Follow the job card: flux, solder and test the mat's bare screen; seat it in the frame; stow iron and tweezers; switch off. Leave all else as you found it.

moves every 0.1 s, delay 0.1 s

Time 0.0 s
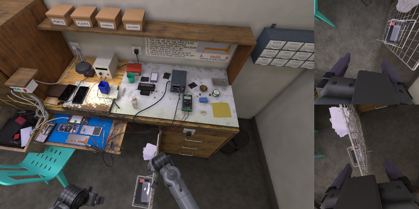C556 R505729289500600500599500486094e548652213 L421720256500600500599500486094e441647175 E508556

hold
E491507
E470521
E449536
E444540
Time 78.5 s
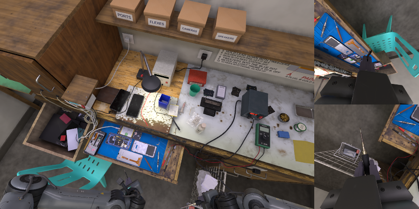C566 R546710216480598494470500595020e633609208 L456723237471588538414493450002e394633232 E494566

B489546510
B490539508
B492531506
B494523505
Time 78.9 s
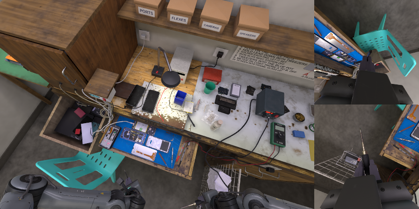C566 R551707216480598493469500595020e638606209 L461721236471588537414493449002e399630231 E494566

B496514503
B498506501
hold
hold
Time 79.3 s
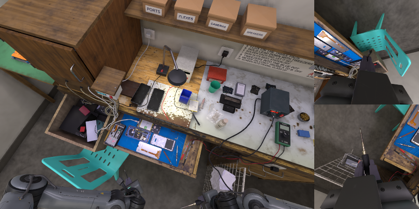C566 R553711216480598494470500595020e639611208 L463725237471588538414493450002e400634232 E494566

hold
hold
R497502509501499499500 L510504505498506499500
R493505521501497498500 L523508512496512498500
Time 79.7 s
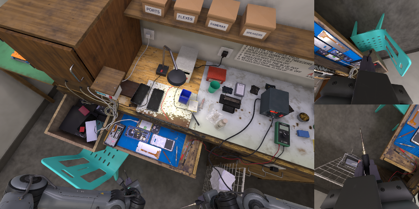C566 R552711217480598494469500595020e638612208 L465726238473589537412493453002e401635232 E494566

R488509536501494496500 L538513519493520497500
R484512547502492495500 L550518524491527495500
R481514555503492495500 L555520527490531494500
R480514558503492494500 L556521527490531494500
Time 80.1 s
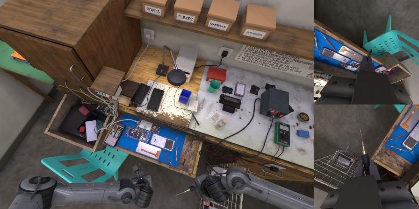C566 R546717236487599495459499591020e626628216 L485733248492594533401495490002e409640231 E494566

R480514558503491494500 L544522521492525496500
R480514558503491494500 L529523513494517497500
R480514557503491494500 L515523507497509498500
R479514557504491494500 L505520503
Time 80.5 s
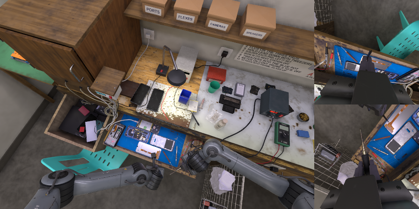C566 R537723262496600498447499585020e607639232 L499744254504597524402500518002e421642235 E494566

R480514557504491494500 L501512501
R480515554503491495500
R482517542503493496500
R484521525503496497500
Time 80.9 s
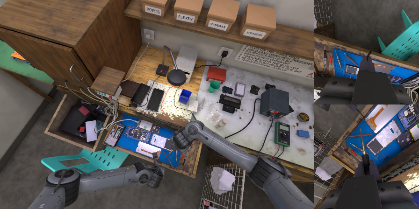C566 R528730285504600503437500577020e590641248 L499747255504597524402500518002e423643236 E494566

R486525507502498498500
R488526496
R490523491
R493517492
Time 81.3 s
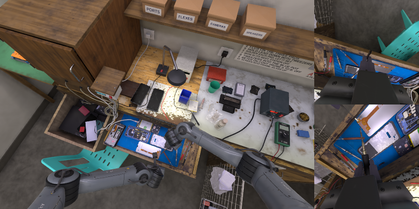C566 R522741286506600504435500576020e582642249 L499747254504597524402500518002e423643236 E494566

R496509496
R499503499
hold
hold
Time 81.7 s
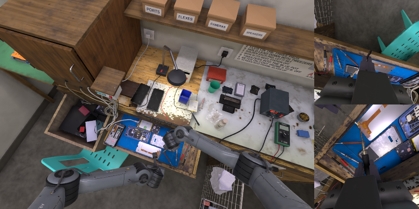C566 R521743285505600505435500576020e581642249 L499747254504597524402500518002e423643236 E494566

hold
L500504499499500500500
L501508499
L501507499
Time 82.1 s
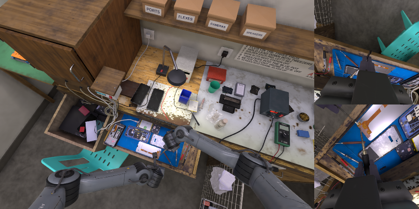C566 R521743285505600505435500576020e581643249 L499748254504597523402500518002e424643235 E494566

R499501499 L501505499
R496504496500499500500
R494507493
R495505494
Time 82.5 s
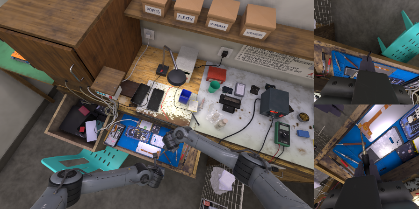C566 R520745283506600505435500576020e580643249 L500750254504597524402500518002e425643235 E494566

hold
hold
hold
hold
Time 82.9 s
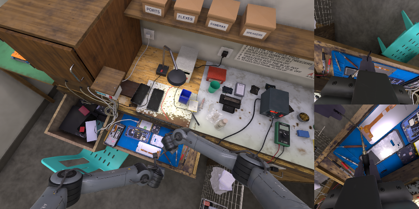C566 R519745283505600505435500576020e580643248 L500750254504597524402500518002e425643235 E494566

R500502501
R499504501
R499504501
R500503500
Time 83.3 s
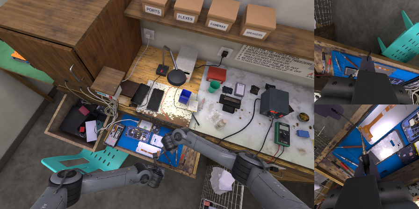C566 R519747283505600505434500576020e579643249 L500750254505597524402500518002e425643235 E494566

hold
hold
hold
hold
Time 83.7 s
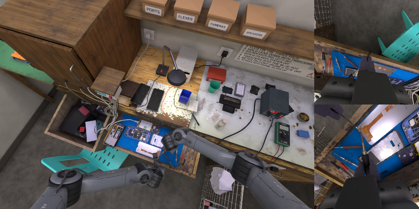C566 R519747283505600504435500576020e579643249 L500750254504597524402500518002e425643235 E494566

hold
R500499500
R500497500
R500497499
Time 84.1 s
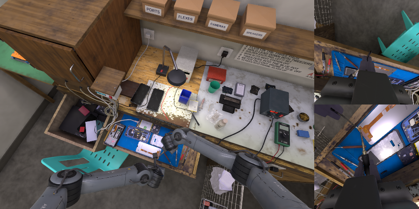C566 R519746283505600505435500576020e579643249 L500750254505597524402500518002e425643235 E494566

hold
R500501499
R500503500
R500503500
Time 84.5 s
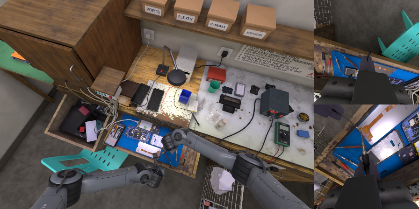C566 R519747283505600505435500576020e579643248 L500750254505597524402500518002e425643235 E494566

hold
hold
hold
hold
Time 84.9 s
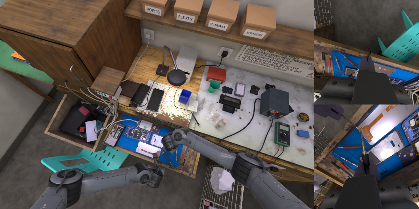C566 R519747283505600504435500576020e579643249 L500750254505597524402500518002e425643235 E494566

hold
hold
hold
R500501500
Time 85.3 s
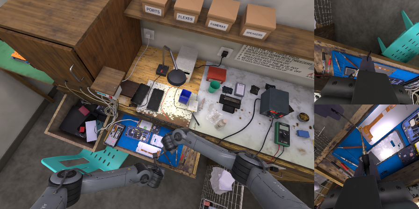C566 R519747283505600504435500576020e579643249 L500750254505597524402500518002e425643235 E494566

hold
hold
hold
hold
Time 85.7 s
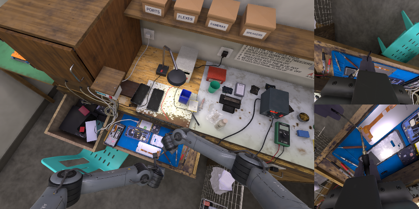C566 R519747283505600504435500576020e579643249 L500750254504597524402500518002e425643235 E494566

hold
hold
R500499500
R500497500
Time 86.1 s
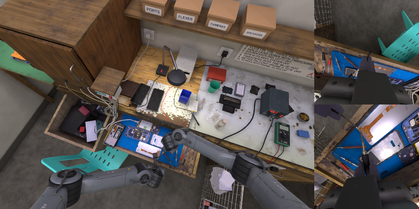C566 R519747283505600504435500576020e579643249 L500750254505597524402500518002e425643235 E494566

R500497501
R501499502
R501502502
R500503501
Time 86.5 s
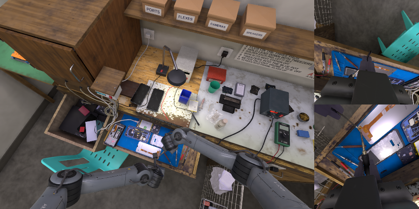C566 R519747283505600505435500576020e579643249 L500750254504597524402500518002e425643235 E494566

R499502500
hold
hold
R500501499
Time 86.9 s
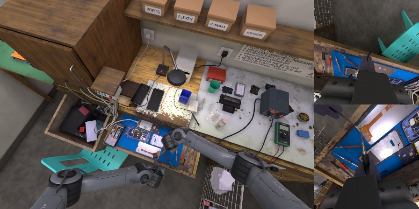C566 R519747284505600504435500576020e579643249 L500750254504597524402500518002e425643235 E494566

hold
hold
R500501500
hold
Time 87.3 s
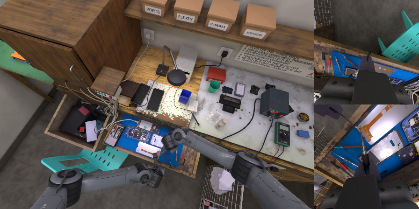C566 R519747283505600504435500576020e579643249 L500750254504597524402500518002e425643235 E494566

hold
hold
hold
hold
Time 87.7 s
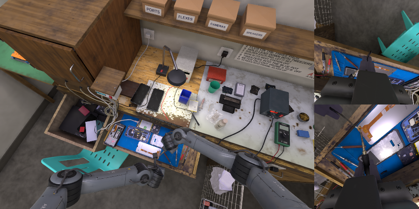C566 R519747283505600504435500576020e579643249 L500750254504597524402500518002e425643235 E494566

hold
hold
hold
hold
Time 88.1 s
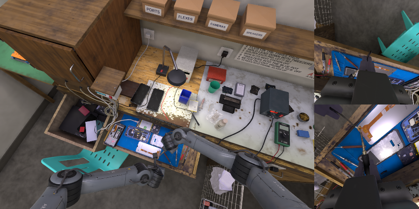C566 R519747283505600504435500576020e579643249 L500750254504597524402500518002e425643235 E494566

hold
R500499500
R500497500
R501497501
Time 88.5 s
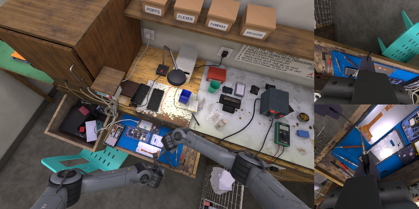C566 R519746283505600505435500576020e579643249 L500750254505597524402500518002e425643235 E494566

R501499502
R500501502
R499503501
R500503500
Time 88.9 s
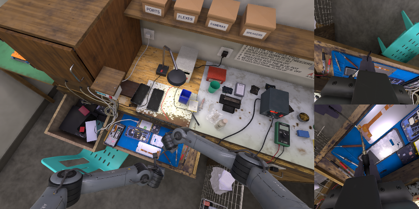C566 R519747284505600505435500576020e578643249 L500750254505597524402500518002e425643235 E494566

hold
hold
hold
hold
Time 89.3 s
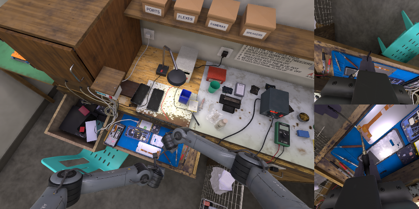C566 R519747284505600504435500576020e579643249 L500750254505597524402500518002e425643235 E494566

hold
hold
hold
hold
